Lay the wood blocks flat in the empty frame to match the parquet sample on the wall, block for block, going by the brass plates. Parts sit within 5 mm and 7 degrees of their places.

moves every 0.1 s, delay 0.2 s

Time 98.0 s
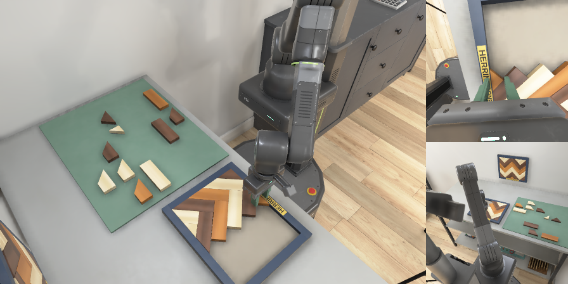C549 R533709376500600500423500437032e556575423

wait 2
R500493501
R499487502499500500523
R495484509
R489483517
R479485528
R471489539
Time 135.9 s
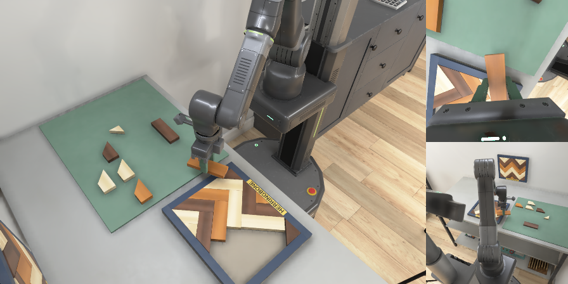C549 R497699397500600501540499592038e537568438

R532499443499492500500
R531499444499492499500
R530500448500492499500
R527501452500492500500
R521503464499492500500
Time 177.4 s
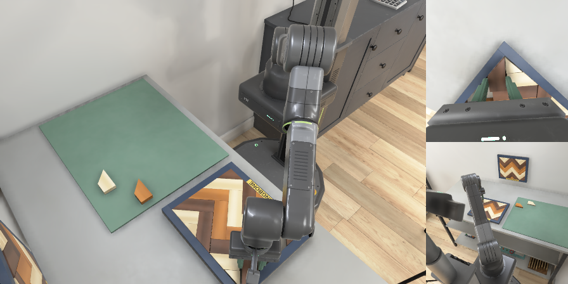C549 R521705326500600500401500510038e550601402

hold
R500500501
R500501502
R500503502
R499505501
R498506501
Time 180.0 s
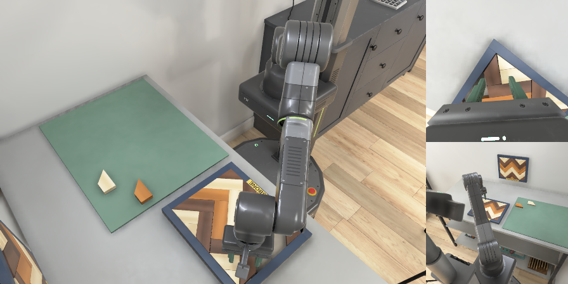C549 R516703329500600500402500520055e548599404

R448497540500541500500
R448499541500542500500
R448499541500542500500
R448499541500541500500
R447499541500541501500
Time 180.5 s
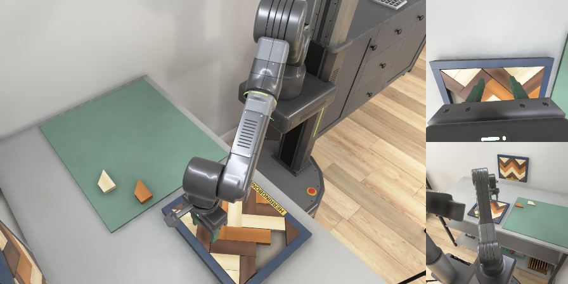C549 R491700349500600500438500579055e534591414

R447499542500542501500
R448499541500542500500
R450500539500541500500
R455501536500541500500
R466502527500540500500
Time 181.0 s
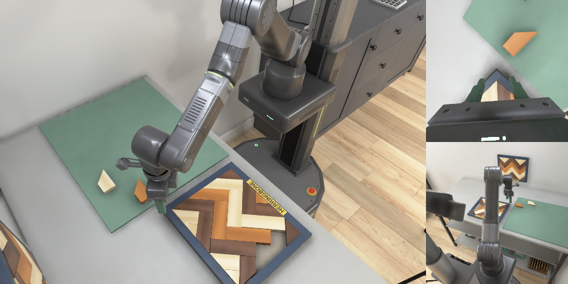C549 R462700371500600500513500599055e517589424

R478504518501536500500
R490507509501527501500
R497508503500518501500
R501505500500509501500
hold
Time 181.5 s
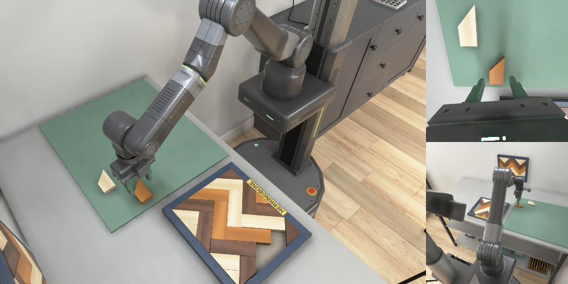C549 R446702384501600500570499572055e508591429

hold
R500499501
R500501501
R500509501
R501517501
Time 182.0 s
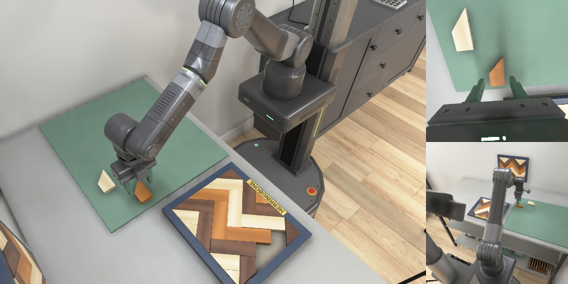C549 R446704384500600500578500563055e508592429

R501516500
R501510500
R501504501499499500500
hold
R500499501500500500500
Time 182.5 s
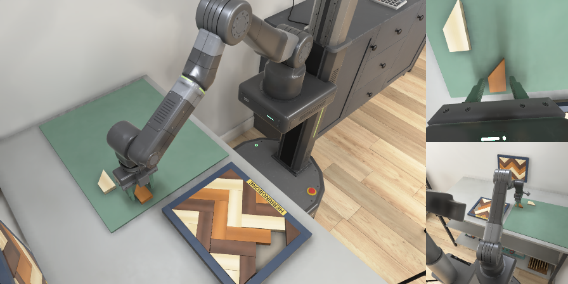C549 R446711384500600500577500563055e506595427

R500499501500500500474
hold
hold
hold
hold
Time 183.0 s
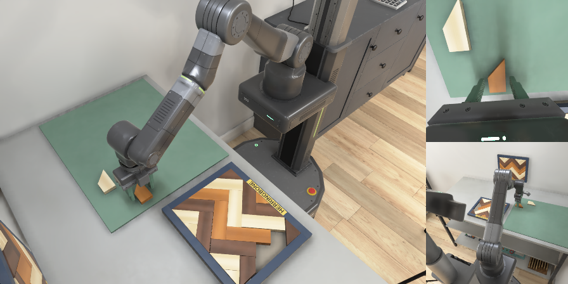C549 R446711384500600500577500564055e506595427

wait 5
R501500500
hold
hold
hold
R501490500
R502481500
R508476497500495500500
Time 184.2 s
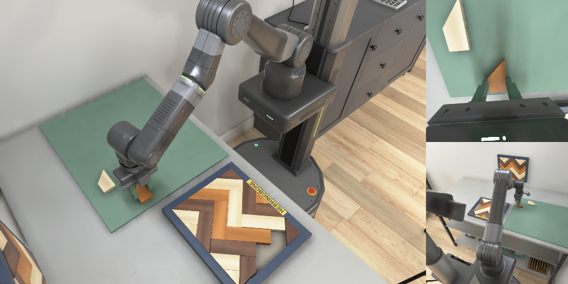C549 R446711384500600500577500564038e506595427

R517478492500488500500
R531482483500479500500
R542487477500472500500
R550492473500467500500
R552496471500464500500
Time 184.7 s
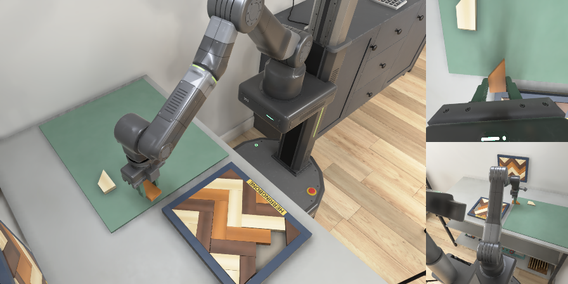C549 R456700378500600500560500580038e513589428

R553499471500463499500
R553499472500463499500
R553499472500464500500
R553499472500464500500
R553499471500464500500
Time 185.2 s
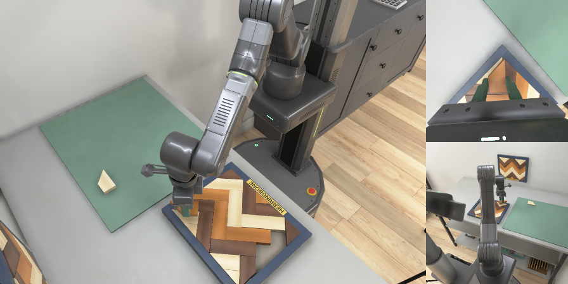C549 R481699364500600500503500600038e528585421

R553499471500463499500
R553499472500463499500
R552499473499464499500
R550500473499464500500
R546501476500464500500
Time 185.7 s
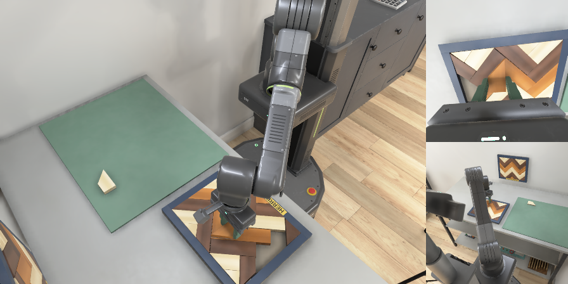C549 R513699346500600501433500574038e544586414

R535503482500465500500
R522506489499468499500
R510509495499476499500
R503510499500485500500
R500508501500492500500
